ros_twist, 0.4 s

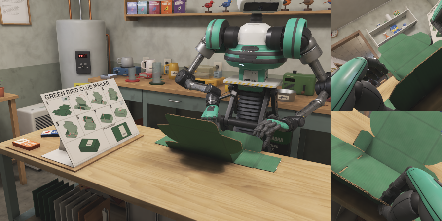R 424 -23 46, 10 26 -96, 99 10 13, 0, tips 15 31 123, 20 44 123, 4 44 124, -12 44 119, -28 49 109. L 426 175 63, 70 -31 -64, -59 25 -76, 78, tips 15 -1 124, 21 -93 125, 4 -93 125, -13 -94 122, -27 -95 107. Base. Camera 1620 443 522, -82 -51 -28, -53 85 0

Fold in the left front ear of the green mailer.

right_twist: {linear: {x: 0.000, y: 0.000, z: 0.000}, angular: {x: 0.00, y: 0.00, z: 0.00}}
right_gripper: {position: 0.000}
right_thumb: {thumb_x: 0.000, thumb_y: 0.000, thumb_z: 0.000}
right_index: {index_x: 0.000, index_y: 0.000, index_z: 0.000}
right_middle: {middle_x: 0.000, middle_y: 0.004, middle_z: 0.004}
right_ring: {ring_x: 0.000, ring_y: 0.000, ring_z: 0.000}
right_little: {little_x: 0.000, little_y: 0.000, little_z: 0.000}
left_twist: {linear: {x: 0.086, y: -0.063, z: 0.027}, angular: {x: -0.01, y: -0.02, z: -0.34}}
left_gripper: {position: 0.077}
left_thumb: {thumb_x: 0.000, thumb_y: 0.000, thumb_z: 0.000}
left_index: {index_x: 0.000, index_y: 0.000, index_z: 0.000}
left_middle: {middle_x: 0.000, middle_y: 0.000, middle_z: 0.000}
left_ring: {ring_x: 0.000, ring_y: 0.000, ring_z: 0.000}
left_little: {little_x: 0.000, little_y: 0.000, little_z: 0.000}
cmd_vel: {linear: {x: 0.000, y: 0.000}, angular: {z: 0.000}}
